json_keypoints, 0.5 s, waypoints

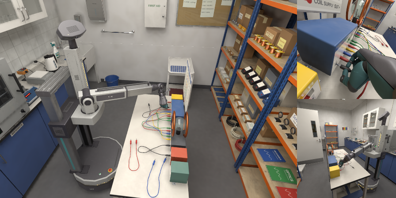R 780 178 33, 35 -1 -94, -1 -100 0, 0, tips 20 36 104, 19 58 104, 7 32 71, -8 29 64, -17 31 57. Base. Camera 665 -1209 1152, -5 81 -59, 100 6 1
{"arm": {"points": [737.5, 178.9, 144.9, 780.1, 188.2, 32.6, 779.8, 168.2, 32.6], "thumb": [19.7, 36.3, 104.1], "index": [19.2, 58.2, 103.7], "middle": [6.8, 32.3, 70.8], "ring": [-7.5, 29.0, 64.0], "little": [-17.0, 30.6, 56.8]}, "base": [0.0, 0.0, 0.000]}

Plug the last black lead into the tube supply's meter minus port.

{"arm": {"points": [741.0, 178.5, 144.4, 783.7, 187.8, 32.3, 783.5, 167.8, 32.3], "thumb": [20.2, 45.8, 98.6], "index": [20.7, 48.7, 98.2], "middle": [6.8, 32.3, 71.9], "ring": [-8.5, 29.0, 64.0], "little": [-16.0, 30.6, 58.2]}, "base": [0.0, 0.2, 0.000]}
